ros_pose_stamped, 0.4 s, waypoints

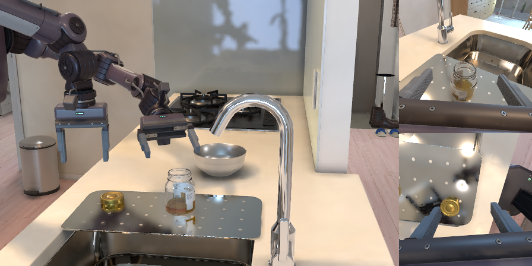R 484 -37 137, 0 0 -100, -89 -46 0, 84. L 645 90 135, 61 -71 -35, -76 -65 0, 110. Camera 1168 -953 495, -38 88 -26, 92 40 -1
right_pose: {position: {x: 0.4840, y: -0.0370, z: 0.1368}, orientation: {x: -0.856, y: 0.518, z: 0.002, w: 0.000}}
right_gripper: {position: 0.0837}
left_pose: {position: {x: 0.6447, y: 0.0895, z: 0.1351}, orientation: {x: 0.744, y: -0.347, z: 0.519, w: 0.238}}
left_gripper: {position: 0.1100}

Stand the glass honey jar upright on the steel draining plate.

right_pose: {position: {x: 0.4841, y: -0.0371, z: 0.1367}, orientation: {x: -0.856, y: 0.518, z: 0.002, w: 0.000}}
left_pose: {position: {x: 0.6368, y: 0.1001, z: 0.1582}, orientation: {x: 0.762, y: -0.357, z: 0.490, w: 0.228}}
